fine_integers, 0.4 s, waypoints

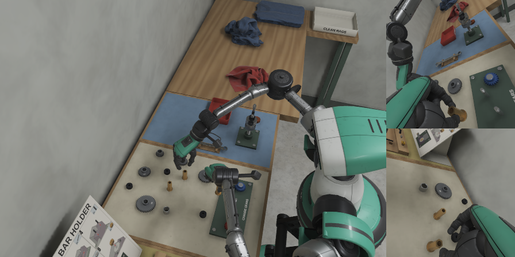R 567 -91 78, 0 0 -100, 74 67 0, 16, tips 15 25 125, 15 68 126, 7 43 74, -10 40 66, -22 39 60. L 411 6 129, 1 0 -100, -35 94 -1, 3, tips 15 -34 124, 16 -59 126, 6 -45 63, -10 -42 56, -22 -42 51. Base. Camera 344 766 1142, 16 -70 -70, -96 -26 4
56691,-9125,7844,-12653,-28722,64,1574,1513,2490,12476,1501,6812,12569,651,4316,7418,-981,4041,6627,-2163,3877,5994,41131,617,12890,-5574,30773,-57,334,1523,-3367,12404,1644,-5910,12565,647,-4493,6258,-1032,-4199,5620,-2203,-4210,5066,0,0,0

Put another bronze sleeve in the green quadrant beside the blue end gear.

56685,-9072,7202,-12586,-28714,91,1512,1530,2490,12480,1483,6796,12567,646,4323,7435,-982,4044,6634,-2118,3920,5946,34380,-46,11835,-207,31435,-17,0,1711,-4910,11872,1862,-4315,11987,645,-4503,6246,-1013,-4187,5640,-2168,-4214,5045,-21,21,2
